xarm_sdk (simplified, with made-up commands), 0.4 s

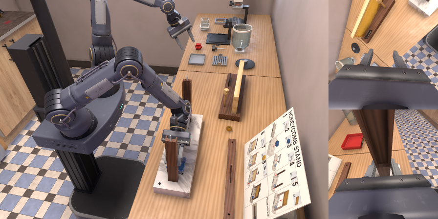R 505 -233 155, 1 -88 -48, -100 -1 0, 40. L 458 380 338, 41 9 -91, -78 -49 -39, 58. Base. Camera 671 -834 981, -22 72 -66, 97 23 -6
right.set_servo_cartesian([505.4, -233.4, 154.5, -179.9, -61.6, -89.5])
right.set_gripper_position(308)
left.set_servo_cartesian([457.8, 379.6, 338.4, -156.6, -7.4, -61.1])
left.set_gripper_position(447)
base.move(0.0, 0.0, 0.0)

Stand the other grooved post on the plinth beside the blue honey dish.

right.set_servo_cartesian([505.6, -234.1, 154.1, -179.5, -61.3, -89.8])
right.set_gripper_position(447)
left.set_servo_cartesian([457.7, 379.7, 338.3, -156.6, -7.3, -61.1])
base.move(0.2, 0.2, 0.0)
